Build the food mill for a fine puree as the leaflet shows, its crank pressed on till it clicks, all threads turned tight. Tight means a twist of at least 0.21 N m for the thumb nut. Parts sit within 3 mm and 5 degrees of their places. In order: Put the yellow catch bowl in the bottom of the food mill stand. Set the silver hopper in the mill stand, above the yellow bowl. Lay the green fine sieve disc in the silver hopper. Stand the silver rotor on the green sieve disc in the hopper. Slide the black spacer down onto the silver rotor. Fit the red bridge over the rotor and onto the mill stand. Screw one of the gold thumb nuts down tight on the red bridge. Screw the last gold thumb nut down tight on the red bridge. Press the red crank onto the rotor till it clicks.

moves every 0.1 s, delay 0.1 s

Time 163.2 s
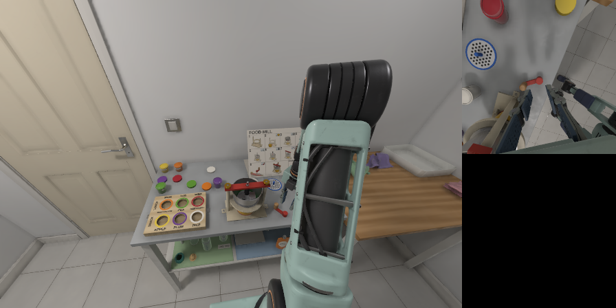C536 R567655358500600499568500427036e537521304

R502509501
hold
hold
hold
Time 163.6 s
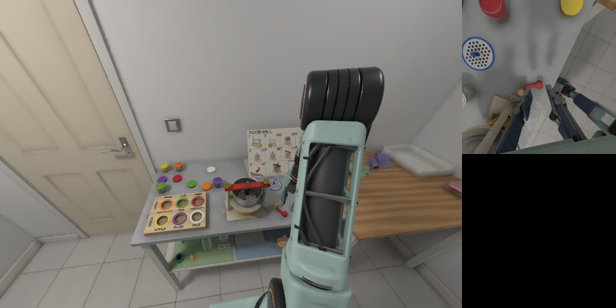C536 R568659358500600500570500428036e539523307

hold
R500508500
R500517500
R499525500
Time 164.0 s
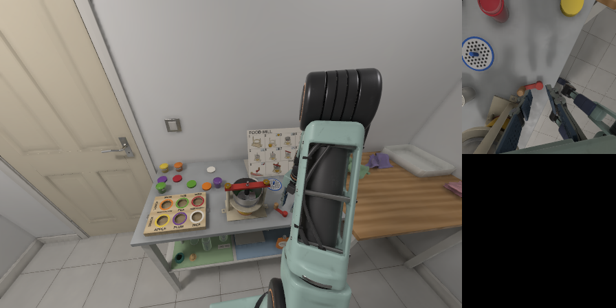C536 R568661358500600500570500428036e539523308

R499529500500501501500
R500525500
R501518500
R499510500
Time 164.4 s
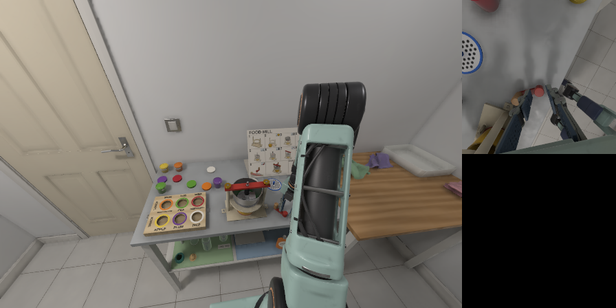C536 R568672358500600500569500428036e542529315

hold
hold
R501500499500500500474
hold
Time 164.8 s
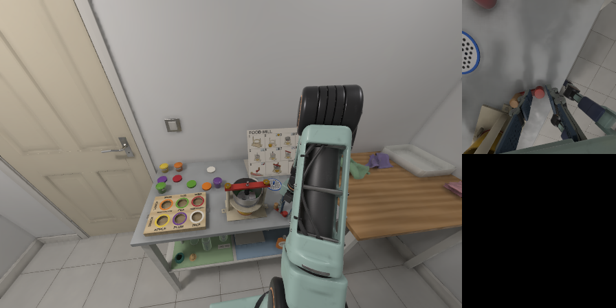C536 R568674358500600500569500428036e543530317

R500500500
hold
hold
hold
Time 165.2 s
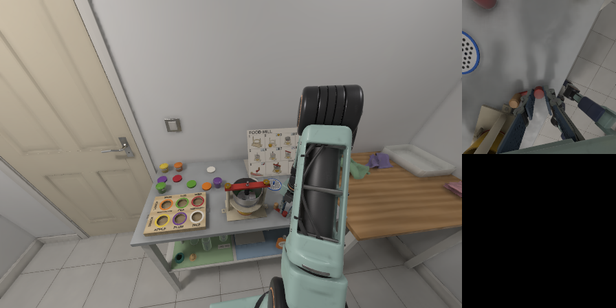C536 R568674358500600500569500428023e543530316

hold
hold
R500492500
R499482500
R497467500500503500500
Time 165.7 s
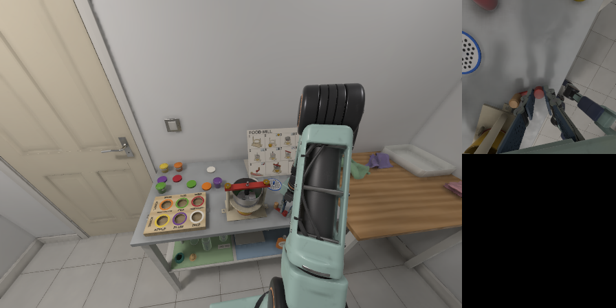C536 R568671358500600500569500428023e542530316

R494457501500506500500
R493451501499509500500
R491448502499511500500
R490448502499512500500
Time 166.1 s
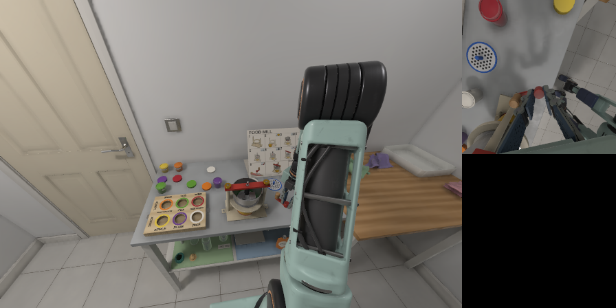C536 R565652358500600500561500421023e536521305

R490448502500512500500
R490450502500511500500
R489452503499511500500
R480458505499511501500
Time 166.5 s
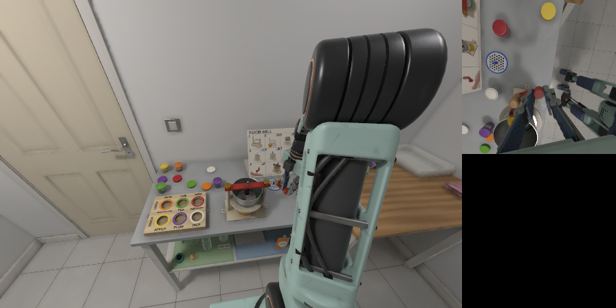C536 R561630360500600501546500411023e531514292

R470466507499511501500
R460480509499511500500
R452491510500512500500
R449498511500512500500
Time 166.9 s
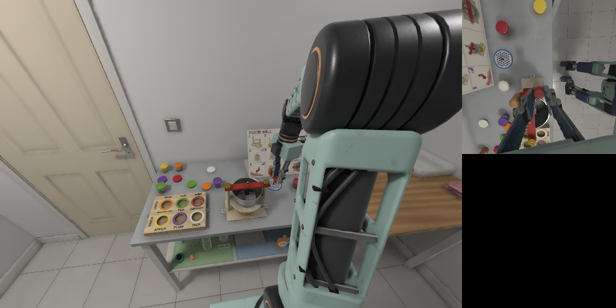C536 R546617363500600500530500405023e528512285

R450500510500511500500
R458502509500510501500
R467504507500508501500
R480508505
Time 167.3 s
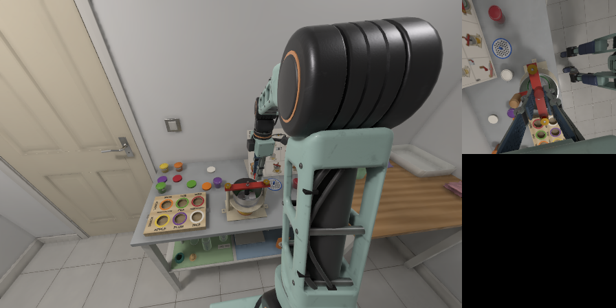C536 R526617367500600499515499401023e523512286

R491511503501502501500
R498508500
R500503500500500500500
R500500500
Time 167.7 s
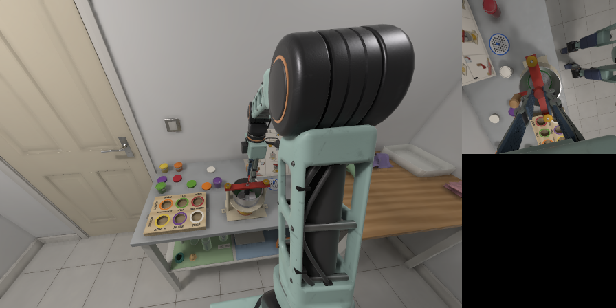C536 R522621368499600500511500401023e521513289

hold
R499500500
R495501499
R492503499
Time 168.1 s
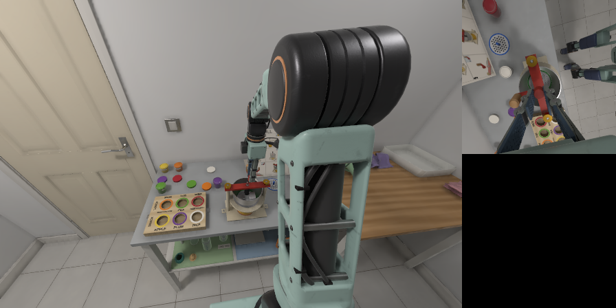C536 R522621368500600500512500401023e521513289

R492504499500500499500
R495505500
R498503500
hold
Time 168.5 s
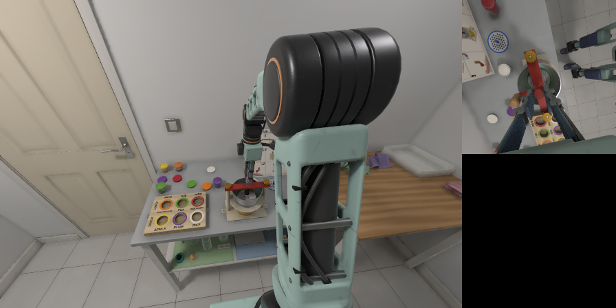C536 R519623368501600500512499401023e520514289

R500500500
hold
hold
R500502500
R500503500
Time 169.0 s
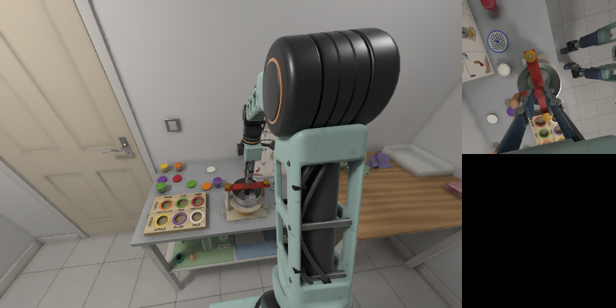C536 R519623368501600500512500401023e520514289

R500505500
R500505500
R500505500
R500504500
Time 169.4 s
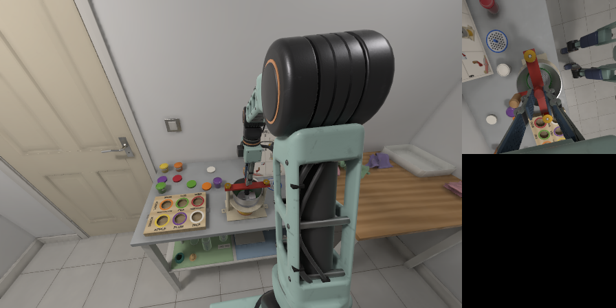C536 R519625368501600500512500401023e520514290

R500504500
R500505500
R500505500
R500505500
